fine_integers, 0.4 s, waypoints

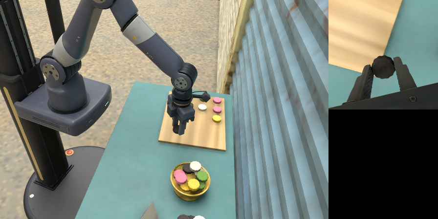R 519 23 92, 0 1 -100, 74 -67 -1, 36. Base. Camera 699 -669 792, -25 71 -65, 93 37 5
51853,2333,9221,-28594,-12731,-37,3633,0,0,0

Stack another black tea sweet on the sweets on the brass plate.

56679,-7946,10727,-27267,-15576,-7,3346,17,19,-1
